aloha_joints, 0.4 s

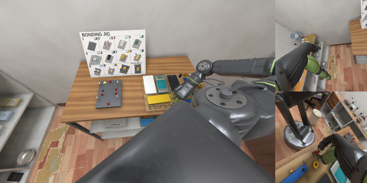R joints 69 115 -105 120 123 -60 -108, 153 -404 57, 0 -1 -100, -1 100 -1, 21, tips 15 29 124, 24 65 125, 6 65 125, -10 40 66, -21 39 59. L joints 126 70 -74 100 92 -105 31, 400 368 479, 0 0 -100, -100 0 0, 96, tips 15 12 123, 21 -106 124, 4 -106 125, -13 -107 122, -28 -104 102. Torso joints 424. Base. Head -37 56. Camera 77 -42 580, 45 -33 -83, -60 -80 0
[2.193, 1.219, -1.285, 1.749, 1.611, -1.833, 0.535, 1.00, 0.015, 0.012, 0.123, 0.021, -0.106, 0.124, 0.004, -0.106, 0.125, -0.013, -0.107, 0.122, -0.028, -0.104, 0.102, 1.205, 2.012, -1.837, 2.090, 2.151, -1.051, -1.884, 0.22, 0.015, 0.029, 0.124, 0.024, 0.065, 0.125, 0.006, 0.065, 0.125, -0.010, 0.040, 0.066, -0.021, 0.039, 0.059, 0.424, 0.000, 0.000, 0.000, -0.638, 0.981]

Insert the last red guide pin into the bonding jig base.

[2.193, 1.219, -1.285, 1.749, 1.611, -1.833, 0.535, 1.00, 0.015, 0.012, 0.123, 0.021, -0.106, 0.124, 0.004, -0.106, 0.125, -0.013, -0.107, 0.122, -0.028, -0.104, 0.102, 1.200, 1.981, -1.881, 2.067, 2.149, -1.008, -1.908, 0.22, 0.015, 0.029, 0.124, 0.024, 0.065, 0.125, 0.006, 0.065, 0.125, -0.010, 0.041, 0.065, -0.021, 0.039, 0.059, 0.424, 0.000, 0.000, 0.000, -0.637, 0.981]
